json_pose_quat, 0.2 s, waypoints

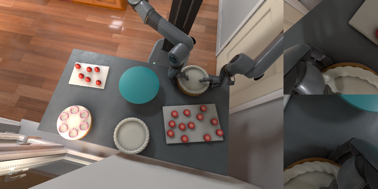R 550 161 859, -17 72 -67, 15 -66 -74, 48, tips 17 13 124, 26 78 124, 6 77 124, -15 79 121. L 518 288 860, 17 -72 -67, 16 -66 74, 49, tips 17 -13 124, 26 -79 125, 6 -78 125, -16 -80 121. Base. Camera 964 88 1614, -30 -13 -95, -40 92 0
{"right": {"position": [0.550, 0.161, 0.859], "rotation": [0.402, -0.909, -0.102, 0.049], "gripper": 0.048, "thumb": [0.017, 0.013, 0.124], "index": [0.026, 0.078, 0.124], "middle": [0.006, 0.077, 0.124], "ring": [-0.015, 0.079, 0.121]}, "left": {"position": [0.518, 0.288, 0.860], "rotation": [0.401, 0.909, 0.107, 0.044], "gripper": 0.049, "thumb": [0.017, -0.013, 0.124], "index": [0.026, -0.079, 0.125], "middle": [0.006, -0.078, 0.125], "ring": [-0.016, -0.080, 0.121]}, "base": [0.000, 0.000, 0.000]}

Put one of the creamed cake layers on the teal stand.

{"right": {"position": [0.550, 0.163, 0.858], "rotation": [0.402, -0.908, -0.102, 0.048], "gripper": 0.043, "thumb": [0.017, 0.017, 0.124], "middle": [0.006, 0.073, 0.124], "ring": [-0.015, 0.074, 0.121]}, "left": {"position": [0.519, 0.285, 0.860], "rotation": [0.401, 0.909, 0.106, 0.045], "gripper": 0.043, "thumb": [0.017, -0.017, 0.124], "index": [0.026, -0.080, 0.125], "middle": [0.006, -0.073, 0.125], "ring": [-0.016, -0.081, 0.121]}}
